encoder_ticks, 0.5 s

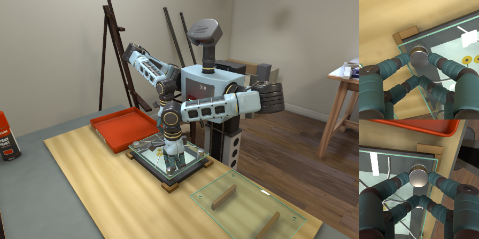R joints 127 18 -109 119 -61 70 82, 323 -4 82, 0 0 -100, -99 -12 0, 22, tips 19 -19 131, 19 18 131, -19 5 127, -19 -5 127. L joints 126 46 -124 102 -68 79 -64, 476 220 83, 0 0 -100, -35 -94 0, 22, tips 19 19 131, 19 -19 131, -19 -6 126, -19 6 127. Torso joints 724. Base. Camera 871 707 613, -58 -67 -47, -74 67 -2
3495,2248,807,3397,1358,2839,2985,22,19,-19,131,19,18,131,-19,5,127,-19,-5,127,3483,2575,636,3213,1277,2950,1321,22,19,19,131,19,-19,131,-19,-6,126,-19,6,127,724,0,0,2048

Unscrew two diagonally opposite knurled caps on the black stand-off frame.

3393,2317,902,3457,1277,2929,2181,7,19,-1,124,19,-9,118,-19,-8,120,-19,8,120,3498,2520,611,3190,1317,2924,2183,7,19,3,125,19,7,119,-19,6,121,-19,-6,121,724,0,0,2048
